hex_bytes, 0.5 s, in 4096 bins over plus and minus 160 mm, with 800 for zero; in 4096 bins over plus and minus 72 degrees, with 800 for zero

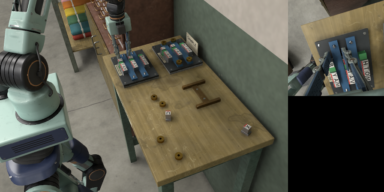R -161 711 1063, -1 100 0, 94 1 33, 35. Base. Camera 1622, -6 68 73, 100 9 0

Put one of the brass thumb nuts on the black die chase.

69382D6E77FD7FF61CBF9800800800
